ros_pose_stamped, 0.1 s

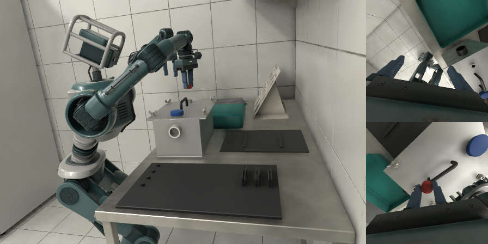R 419 60 270, -1 -1 -100, -61 -79 1, 28. L 327 330 302, 0 0 -100, 49 -87 0, 110. Base. Camera 430 -1223 464, -4 96 -27, 99 1 -10
right_pose: {position: {x: 0.4190, y: 0.0598, z: 0.2704}, orientation: {x: 0.947, y: -0.321, z: -0.004, w: 0.004}}
right_gripper: {position: 0.0284}
left_pose: {position: {x: 0.3270, y: 0.3295, z: 0.3022}, orientation: {x: 0.967, y: 0.255, z: -0.001, w: 0.001}}
left_gripper: {position: 0.1100}
base: {forward: 0.0000, left: 0.0000, turn_left: 0.000}

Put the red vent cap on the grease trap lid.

right_pose: {position: {x: 0.4081, y: 0.1172, z: 0.2524}, orientation: {x: 0.962, y: -0.271, z: 0.000, w: -0.001}}
right_gripper: {position: 0.0000}
left_pose: {position: {x: 0.3269, y: 0.3296, z: 0.3022}, orientation: {x: 0.967, y: 0.255, z: -0.001, w: 0.002}}
base: {forward: -0.0001, left: 0.0000, turn_left: 0.000}
